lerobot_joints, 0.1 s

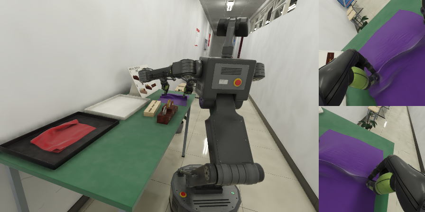R joints 64 0 -83 88 24 -95 112, 489 112 816, 11 25 -96, 90 -43 -1, 0, tips 15 40 124, 16 55 125, 6 44 66, -10 42 59, -22 41 54. L joints 62 56 -71 94 64 -51 13, 555 274 815, 2 5 -100, -90 43 1, 0, tips 16 -40 123, 16 -55 124, 7 -45 62, -11 -43 56, -22 -42 51. Torso joints 360. Base. Camera -980 490 1235, 94 -10 -33, -9 -99 6
{"right_j1.pos": 63.8, "right_j2.pos": -0.4, "right_j3.pos": -82.6, "right_j4.pos": 88.5, "right_j5.pos": 23.8, "right_j6.pos": -95.2, "right_j7.pos": 112.4, "right_grip.pos": 0, "right_thumb_x.pos": 15.4, "right_thumb_y.pos": 39.5, "right_thumb_z.pos": 123.7, "right_index_x.pos": 16.2, "right_index_y.pos": 55.2, "right_index_z.pos": 124.8, "right_middle_x.pos": 6.4, "right_middle_y.pos": 43.8, "right_middle_z.pos": 66.2, "right_ring_x.pos": -9.8, "right_ring_y.pos": 42.2, "right_ring_z.pos": 59.0, "right_little_x.pos": -21.8, "right_little_y.pos": 40.7, "right_little_z.pos": 53.6, "left_j1.pos": 62.5, "left_j2.pos": 56.5, "left_j3.pos": -71.0, "left_j4.pos": 93.8, "left_j5.pos": 64.0, "left_j6.pos": -51.2, "left_j7.pos": 13.2, "left_grip.pos": 0, "left_thumb_x.pos": 15.6, "left_thumb_y.pos": -39.8, "left_thumb_z.pos": 122.5, "left_index_x.pos": 16.4, "left_index_y.pos": -54.9, "left_index_z.pos": 123.9, "left_middle_x.pos": 6.9, "left_middle_y.pos": -45.1, "left_middle_z.pos": 62.5, "left_ring_x.pos": -10.6, "left_ring_y.pos": -43.4, "left_ring_z.pos": 55.8, "left_little_x.pos": -22.3, "left_little_y.pos": -41.9, "left_little_z.pos": 51.0, "t1.pos": 359.9, "forward.pos": 0.0, "left.pos": 0.0, "turn_left.pos": 0.0}

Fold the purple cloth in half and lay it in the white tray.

{"right_j1.pos": 63.8, "right_j2.pos": -0.4, "right_j3.pos": -82.5, "right_j4.pos": 88.5, "right_j5.pos": 23.9, "right_j6.pos": -95.3, "right_j7.pos": 112.3, "right_grip.pos": 0, "right_thumb_x.pos": 15.4, "right_thumb_y.pos": 42.5, "right_thumb_z.pos": 122.6, "right_index_x.pos": 16.3, "right_index_y.pos": 52.3, "right_index_z.pos": 123.8, "right_middle_x.pos": 6.4, "right_middle_y.pos": 43.8, "right_middle_z.pos": 66.3, "right_ring_x.pos": -9.8, "right_ring_y.pos": 42.2, "right_ring_z.pos": 59.1, "right_little_x.pos": -21.2, "right_little_y.pos": 40.6, "right_little_z.pos": 53.0, "left_j1.pos": 62.6, "left_j2.pos": 56.5, "left_j3.pos": -71.0, "left_j4.pos": 94.0, "left_j5.pos": 64.0, "left_j6.pos": -51.4, "left_j7.pos": 13.3, "left_grip.pos": 0, "left_thumb_x.pos": 15.8, "left_thumb_y.pos": -44.7, "left_thumb_z.pos": 120.8, "left_index_x.pos": 17.3, "left_index_y.pos": -47.9, "left_index_z.pos": 121.3, "left_middle_x.pos": 6.8, "left_middle_y.pos": -45.1, "left_middle_z.pos": 62.4, "left_ring_x.pos": -10.7, "left_ring_y.pos": -43.7, "left_ring_z.pos": 55.4, "left_little_x.pos": -21.9, "left_little_y.pos": -41.9, "left_little_z.pos": 51.0, "t1.pos": 359.9, "forward.pos": 0.1, "left.pos": 0.0, "turn_left.pos": 0.0}
